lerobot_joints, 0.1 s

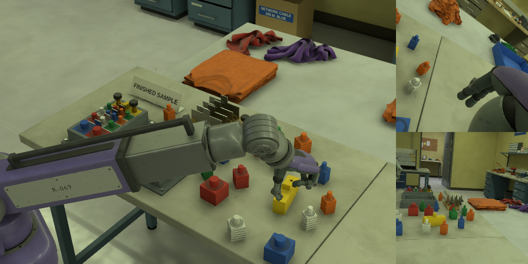R joints 36 107 146 22 -78 -38, 642 -336 275, -1 0 -100, 100 4 -1, 64, tips 15 9 122, 24 88 123, 6 87 123, -9 31 78, -19 32 71. Torso joints 652. Base. Camera 2 -1077 1115, 39 72 -58, 87 -50 -3
{"j1.pos": 36.4, "j2.pos": 107.1, "j3.pos": 145.7, "j4.pos": 22.5, "j5.pos": -77.9, "j6.pos": -37.8, "grip.pos": 68, "thumb_x.pos": 15.1, "thumb_y.pos": 8.6, "thumb_z.pos": 122.1, "index_x.pos": 23.7, "index_y.pos": 87.8, "index_z.pos": 122.9, "middle_x.pos": 5.9, "middle_y.pos": 86.6, "middle_z.pos": 123.0, "ring_x.pos": -8.7, "ring_y.pos": 31.0, "ring_z.pos": 78.1, "little_x.pos": -18.6, "little_y.pos": 32.3, "little_z.pos": 70.7, "t1.pos": 652.3, "forward.pos": 0.0, "left.pos": 0.0, "turn_left.pos": 0.0}

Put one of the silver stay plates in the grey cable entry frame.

{"j1.pos": 31.6, "j2.pos": 106.4, "j3.pos": 130.0, "j4.pos": 21.1, "j5.pos": -76.0, "j6.pos": -35.0, "grip.pos": 52, "thumb_x.pos": 15.1, "thumb_y.pos": 15.0, "thumb_z.pos": 122.1, "index_x.pos": 23.7, "index_y.pos": 76.9, "index_z.pos": 122.8, "middle_x.pos": 5.9, "middle_y.pos": 75.1, "middle_z.pos": 123.0, "ring_x.pos": -8.8, "ring_y.pos": 30.9, "ring_z.pos": 77.7, "little_x.pos": -18.1, "little_y.pos": 32.3, "little_z.pos": 71.7, "t1.pos": 652.4, "forward.pos": 0.0, "left.pos": 0.0, "turn_left.pos": 0.0}
